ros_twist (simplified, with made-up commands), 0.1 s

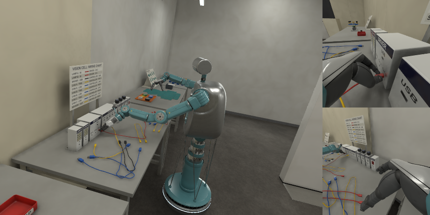R 517 -401 233, -23 63 -74, 94 35 0, 96, tips 15 -12 123, 21 106 124, 4 106 125. L 718 397 48, 66 6 -75, 9 -100 0, 0, tips 15 -37 123, 16 -57 125, 7 -45 63. Base. Camera 99 1561 694, 16 -94 -31, -97 -22 14

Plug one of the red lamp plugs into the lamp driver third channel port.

right_twist: {linear: {x: 0.000, y: 0.000, z: 0.000}, angular: {x: 0.00, y: 0.00, z: 0.00}}
right_gripper: {position: 0.096}
right_thumb: {thumb_x: 0.000, thumb_y: 0.000, thumb_z: 0.000}
right_index: {index_x: 0.000, index_y: 0.000, index_z: 0.000}
right_middle: {middle_x: 0.000, middle_y: 0.000, middle_z: 0.000}
left_twist: {linear: {x: 0.000, y: 0.000, z: 0.000}, angular: {x: 0.00, y: 0.00, z: 0.00}}
left_gripper: {position: 0.000}
left_thumb: {thumb_x: 0.003, thumb_y: 0.012, thumb_z: 0.001}
left_index: {index_x: 0.011, index_y: -0.011, index_z: 0.001}
left_middle: {middle_x: 0.000, middle_y: 0.000, middle_z: 0.000}
cmd_vel: {linear: {x: 0.000, y: 0.000}, angular: {z: 0.00}}
